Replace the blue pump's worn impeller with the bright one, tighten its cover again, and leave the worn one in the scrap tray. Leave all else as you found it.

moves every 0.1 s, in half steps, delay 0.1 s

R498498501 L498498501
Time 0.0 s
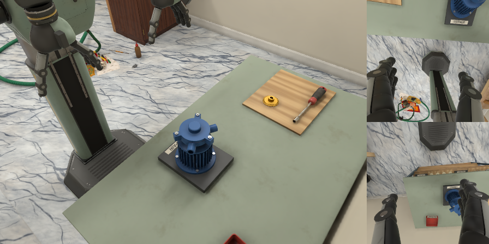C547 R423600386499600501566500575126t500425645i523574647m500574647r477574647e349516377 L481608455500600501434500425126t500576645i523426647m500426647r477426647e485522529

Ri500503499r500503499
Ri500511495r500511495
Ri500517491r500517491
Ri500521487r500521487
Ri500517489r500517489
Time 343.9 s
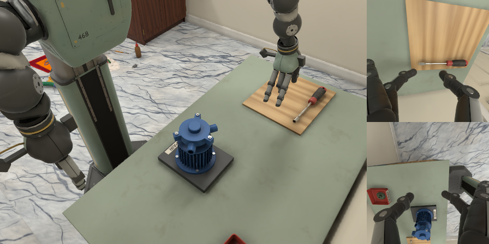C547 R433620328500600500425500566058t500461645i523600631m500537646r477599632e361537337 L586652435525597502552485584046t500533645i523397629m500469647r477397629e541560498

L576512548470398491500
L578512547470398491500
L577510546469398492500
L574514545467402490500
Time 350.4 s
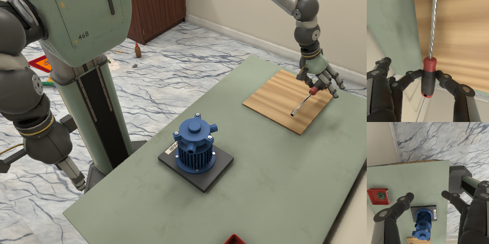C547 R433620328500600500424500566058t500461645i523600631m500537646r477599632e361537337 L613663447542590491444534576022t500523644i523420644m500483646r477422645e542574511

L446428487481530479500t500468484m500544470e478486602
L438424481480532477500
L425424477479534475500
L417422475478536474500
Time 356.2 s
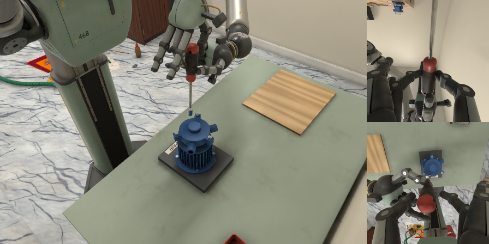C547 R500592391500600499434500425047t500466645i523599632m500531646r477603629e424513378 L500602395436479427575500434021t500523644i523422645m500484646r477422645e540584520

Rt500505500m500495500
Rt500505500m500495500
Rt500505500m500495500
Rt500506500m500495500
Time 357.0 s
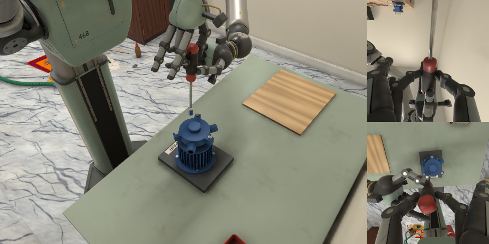C547 R500592391500600499434500425028t500476645i523599632m500521647r477603629e424513378 L500602394436479427575500434021t500523644i523422645m500484646r477422645e540584520

Rt500522490i500500499m500468484r500495504
Rt500534483i500496503m500456471r500494505
Rt500534483i500494505m500456471r500494505
Ri500494505m500455471r500494505
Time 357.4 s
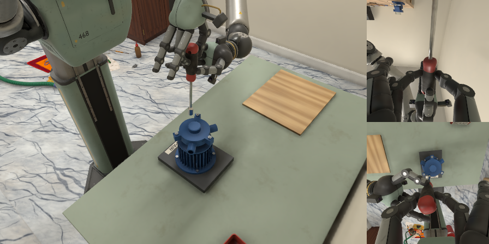C547 R500593391500600499434500425023t500478644i523598633m500519646r477598633e424513377 L500602395435479427575500434021t500523644i523422645m500484646r477422645e540584520

Ri500494505r500494505 Lm500543471
Ri500493505r500493505
hold
hold
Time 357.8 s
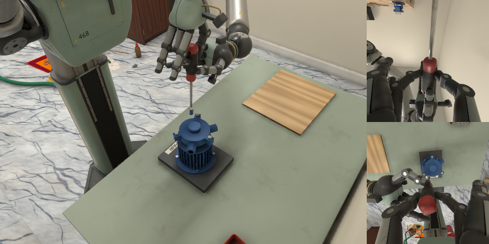C547 R500593391500600499434500425023t500478644i523590639m500519646r477591639e424513377 L500602395435479427575500434021t500523644i523422645m500484646r477422645e540584520

Ri500498501r500497502
Ri500497501r500495502
Ri500493504r500491505
Ri500480509r500480509
Ri500480509r500480508
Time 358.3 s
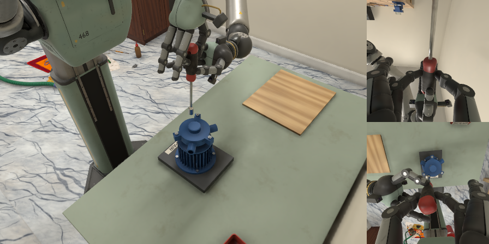C547 R500593391500600499434500425023t500478644i523584643m500519646r477582643e424513377 L500602395435479427575500434021t500523644i523422645m500484646r477422645e540584520

Rt500532484i500480508r500479507
Ri500479506r500479505
Ri500479504r500479504
Ri500479503r500479503
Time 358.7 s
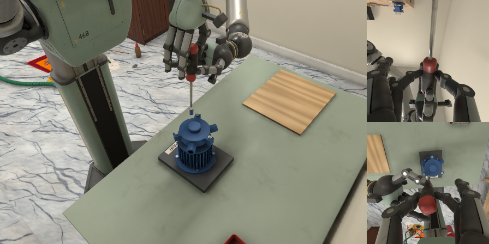C547 R500593391500600499434500425023t500478644i523558653m500519646r477556652e424513377 L500602395435479427575500434021t500523644i523422645m500484646r477422645e540584520

Ri500479501r500479501
Ri500479500r500479500
hold
Ri500503498r500503498
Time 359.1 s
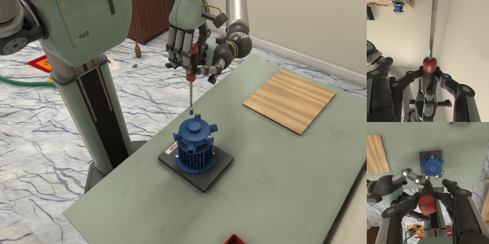C547 R500593391500600499434500425023t500478644i523533655m500519646r477532654e424513377 L500602395435479427575500434021t500523644i523422645m500484646r477422645e540584520

Ri500492498r500490497
Ri500484497r500485497
Ri500481496r500481496
Ri500486496r500486496
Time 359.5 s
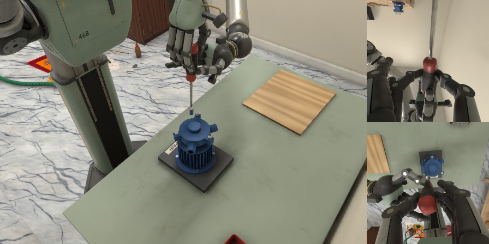C547 R500593391500600499434500425023t500478644i523518652m500519646r477517651e424513377 L500602395435479427575500434021t500523644i523422645m500484646r477422645e540584520

Ri500491496r500491496
Ri500494497r500492496
Rr500491495
hold
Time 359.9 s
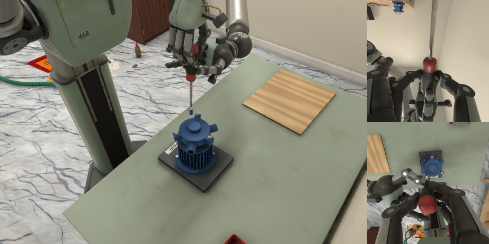C547 R500593391500600499434500425023t500478644i523509647m500519646r477511648e424513377 L500602395435479427575500434021t500523644i523422645m500484646r477422645e540584520

hold
Rr500496499 Lt500483494m500525489
Rr500494498 Lt500501500m500501500
Rr500491497 Lm500499500
Rr500489496
Rr500487495 Lt500500499
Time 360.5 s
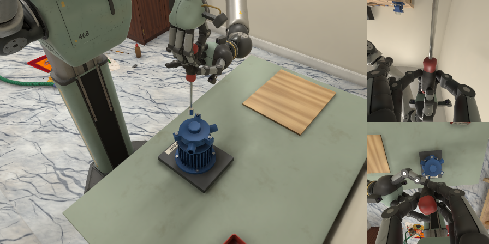C547 R500593391500600499434500425023t500478644i523509647m500519646r477510647e424513377 L500602395435479427575500434026t500525644i523422645m500481646r477422645e540584520

Rr500486494 Lm500500499
Lt500504500i500498499m500496500r500498499
Lt500510500i500488494m500487500r500487493
Lt500512501i500486492m500485501r500486492
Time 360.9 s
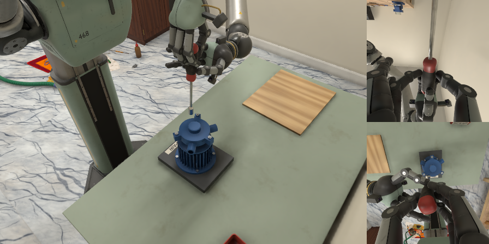C547 R500592391500600499434500425023t500478644i523509647m500519646r477509647e424513377 L500602395436479427575500434033t500528644i523419644m500477646r477419644e540584520

Lt500508501i500486492m500490501r500486492
Lt500503501i500487491r500487491
Lt500499500i500489492m500499500r500489492
Lt500498500i500492494m500501500
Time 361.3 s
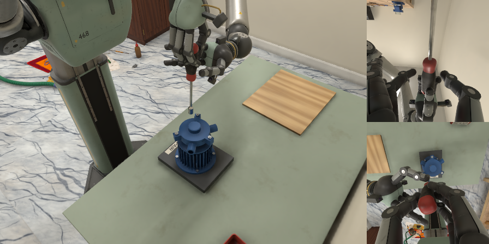C547 R500592391500600499434500425023t500478644i523509647m500519646r477509647e424513377 L500602395436479427575500434050t500536645i523404634m500467647r477403634e540584520

Lr500496496
hold
Li500499499r500496497
hold
R499502506 L500500504i500498498
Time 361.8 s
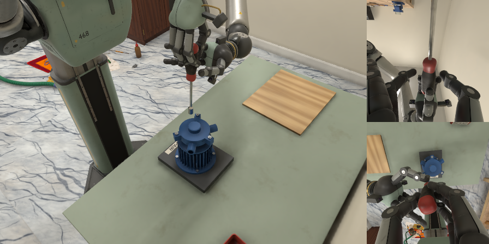C547 R500592391500600499434500425023t500478644i523509647m500519646r477509647e424513377 L500602395436479427575500434048t500534645i523399631m500468647r477399631e540584520

R504510517 L506502513r500499499
R507514522 L519506526
R506512520 L529510538
R503508515 L544514553
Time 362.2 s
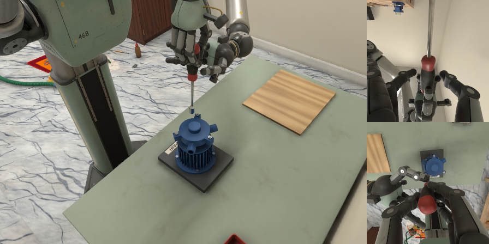C547 R502595395500600499434500425023t500478644i523509647m500519646r477509647e427514378 L505604400436479426575500434048t500534645i523399631m500468647r477397629e539584525

L552518566
R497500502 L558518572
L557518570
L549516561e486508526
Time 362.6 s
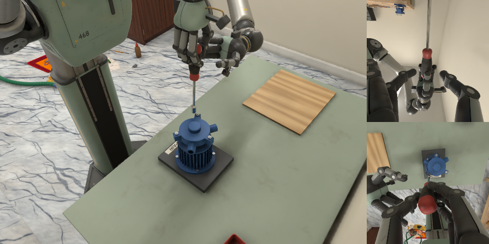C547 R502596396500600499434500425023t500478644i523509647m500519646r477509647e427515379 L516607413436479426575500434048t500534645i523399631m500468647r477397629e535586536

R496498498 L536510546e493504514
L519506526
L506502510
hold
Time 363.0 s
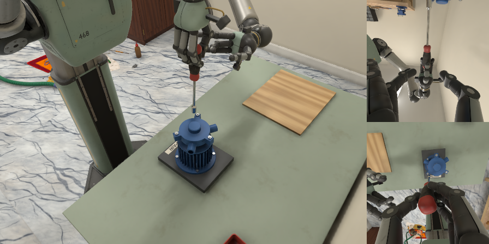C547 R502596396500600499434500425023t500478644i523509647m500519646r477509647e427515378 L524610421436479426575500434048t500534645i523399631m500468647r477397629e533586538

hold
L496498500
R498498501498500497500
R500496500497500492500
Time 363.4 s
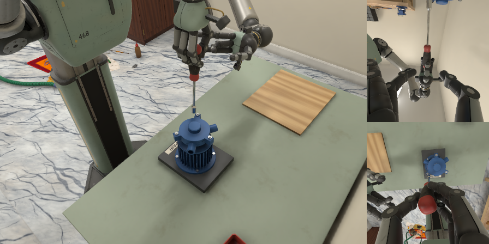C547 R502596396501600499434500425023t500478644i523509647m500519646r477509647e427515378 L524610421436479426575500434048t500534645i523399631m500468647r477397629e533586538

R500496500497500492500
hold
hold
hold
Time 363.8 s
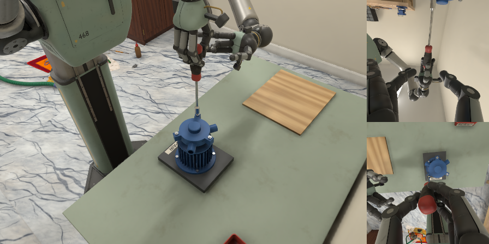C547 R503596396504600498434501425023t500478644i523509647m500519646r477509647e426515377 L524610421436479426575500434048t500534645i523399631m500468647r477397629e533586538

hold
R497498499
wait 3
R497506499
R497514499
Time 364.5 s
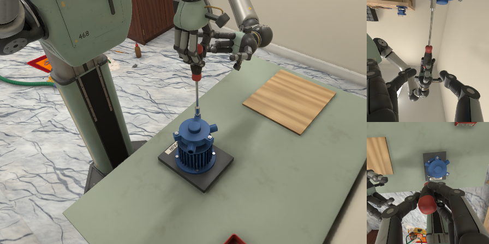C547 R503596396504600498434501425023t500478644i523509647m500519646r477509647e426515377 L524610421436479426575500434048t500534645i523399631m500468647r477397629e533586538

R497514499
R497512499
R496508500
hold
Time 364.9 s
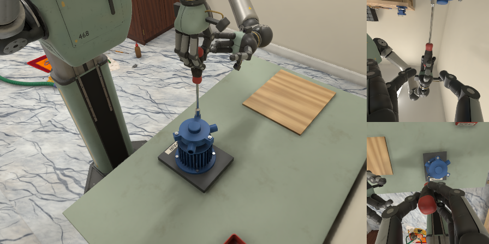C547 R503598396505600498434501425023t500478644i523509647m500519646r477509647e427516376 L523610421436479426575500434048t500534645i523399631m500468647r477397629e533586538

hold
R496508498500500500500
hold
R497508499500502500500
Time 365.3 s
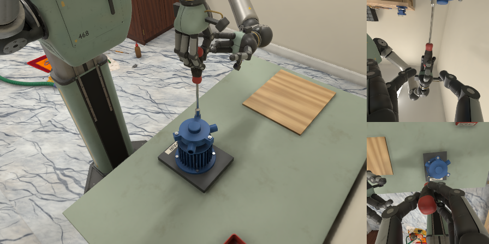C547 R503598396505600498434501425023t500478644i523509647m500519646r477509647e427516376 L523610421436479426575500434048t500534645i523399631m500468647r477397629e533586538

R497508499500516500500
R496508500500530500500
R494508499500538500500
R494508499500540500500
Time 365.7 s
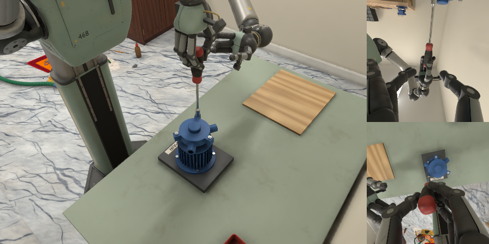C547 R503598396505600496419502441023t500478644i523509647m500519646r477509647e428517376 L523610421436479426575500434048t500534645i523399631m500468647r477397629e533586538

R497508499500540500500e506500510
R497508499500540500500e505496516
R496508500500540500500
R494508499500540500500
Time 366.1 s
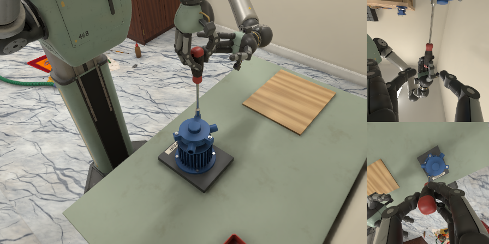C547 R503598396504600495407502464023t500478644i523509647m500519646r477509647e428516377 L523610421436479426575500434048t500534645i523399631m500468647r477397629e533586538

R496508498501538502500e508500509
R497508499501538502500e507496515
R496506500500540500500
R496500500499540498500
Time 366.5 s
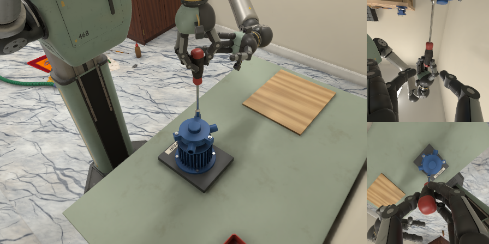C547 R503599396502600495400501492023t500478644i523509647m500519646r477509647e429516378 L524610421436479426575500434048t500534645i523399631m500468647r477397629e533586538

R496500500500538500500e505500511
R496500500500538500500
R496500500500540500500
R497500499502540499500e508506502
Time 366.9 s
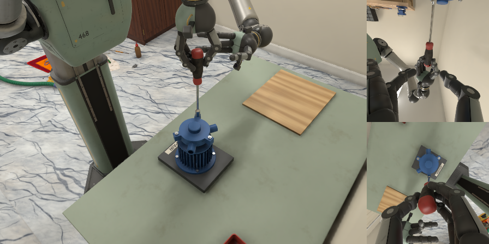C547 R503599396500600494402501522023t500478644i523509647m500519646r477509647e430516379 L523610421436479426575500434048t500534645i523399631m500468647r477397629e533586538

R497500499502538499500e503498512
R496500500500538500500
R496500500500538500500
R496500500500540500500e507500507
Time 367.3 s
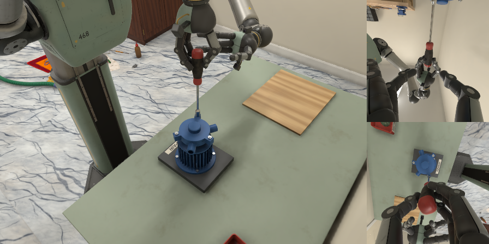C547 R503599396499600495412501548023t500478644i523509647m500519646r477509647e430517381 L523610421436479426575500434048t500534645i523399631m500468647r477397629e533586539

R497500499500540500500e501494513
R496500500499540498500
R496500500500540500500
R497500499502538499500e508504505
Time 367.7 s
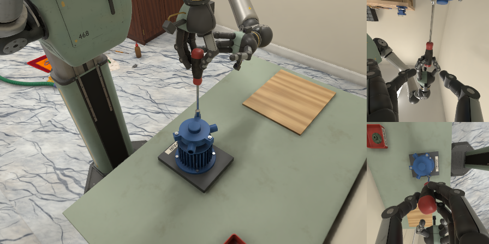C547 R503599396497600495430502572023t500478644i523509647m500519646r477509647e431516382 L523610421436479426575500434048t500534645i523399631m500468647r477397629e533586538

R497500499502538499500
R496500500500538500500e506502506
R497500499500524500500
hold
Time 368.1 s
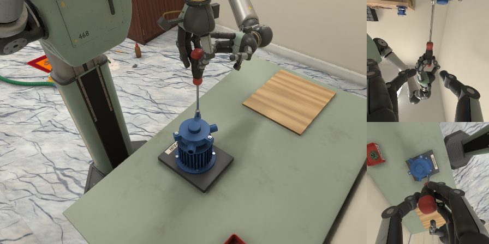C547 R503599396496600496449502586023t500478644i523509647m500519646r477509647e431516382 L523610421436479426575500434048t500534645i523399631m500468647r477397629e533586538

hold
hold
R496500500500518500500
R496500500500536500500e506504501
R498500501502540499500e502502503
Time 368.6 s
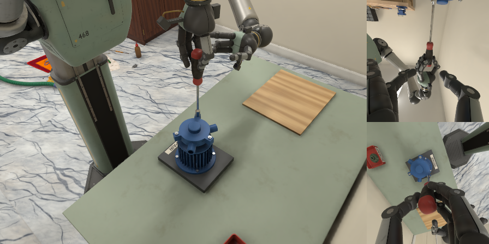C547 R503599396496600496456502590023t500478644i523509647m500519646r477509647e431516382 L523610421436479426575500434048t500534645i523399631m500468647r477397629e533586538

R497500499502538499500
R496500500500526500500
hold
hold
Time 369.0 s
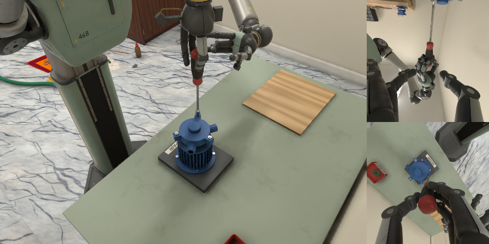C547 R503599396495600497476502597023t500478644i523509647m500519646r477508647e431516383 L523610421436479426575500434048t500534645i523399631m500468647r477397629e533586538

R497500499
R497500499502506499500
R497500499502518499500e503502501
R497500499500532500500e502498506
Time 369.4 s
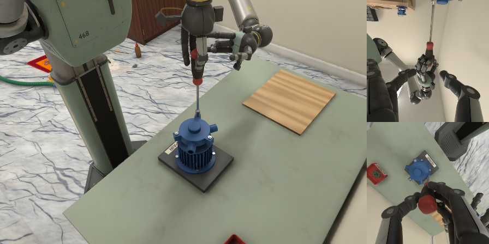C547 R503599396495600497481502598023t500478644i523509647m500519646r477509647e431516382 L523610421436479426575500434048t500534645i523399631m500468647r477397629e533586538

R498500501499540498500
R498500501499542498500
R497500499502528499500
hold
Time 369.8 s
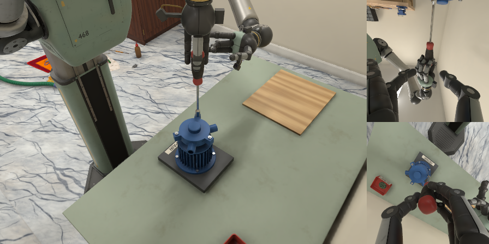C547 R503599396495600499505502600023t500478644i523509647m500519646r477508647e432517382 L524610421436479426575500434048t500534645i523399631m500468647r477397629e533586538

hold
hold
R496500500500520500500e503502505
R497500499500536500500e500498507
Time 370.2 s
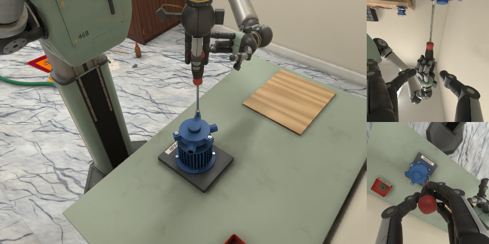C547 R503599396494600499510502600023t500478644i523509647m500519646r477508647e432517382 L523610421436479426575500434048t500534645i523399631m500468647r477397629e533586538

R497500499500542500500
R497500499502540499500
R497500499502528499500
hold
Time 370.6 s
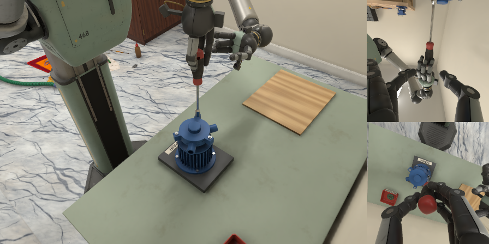C547 R503599396494600500533502594023t500477644i523509647m500519646r477508647e432517381 L523610421436479426575500434048t500534645i523399631m500468647r477397629e533586538

hold
hold
R497500499499520498500e503502501
R497500499499538498500e498498501
